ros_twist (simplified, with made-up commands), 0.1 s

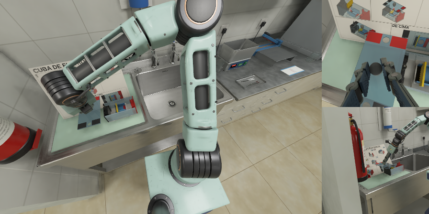R 367 397 157, 46 32 -83, 58 -81 1, 25. Base. Camera -10 118 582, 57 -14 -81, -24 -97 0

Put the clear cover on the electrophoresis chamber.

twist: {linear: {x: 0.008, y: -0.055, z: 0.002}, angular: {x: 0.04, y: -0.01, z: -0.76}}
gripper: {position: 0.016}
cmd_vel: {linear: {x: 0.000, y: 0.000}, angular: {z: 0.00}}
